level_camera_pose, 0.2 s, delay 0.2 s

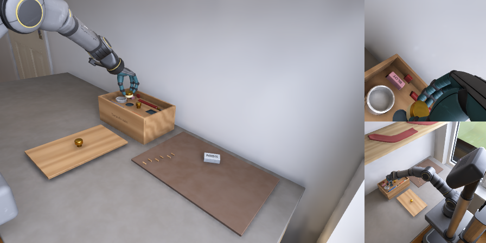R -189 332 866, 6 100 6, 65 -8 76, 24, tips 13 19 105, 18 55 105, 4 57 106. Base. Camera 472, 4 46 89, 100 -9 0
R453583466506600506565492576024t500500500i500500500m500500500 B500500500

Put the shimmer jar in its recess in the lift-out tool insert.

R453587467508600505565491576010t501514497i499491497m500496498
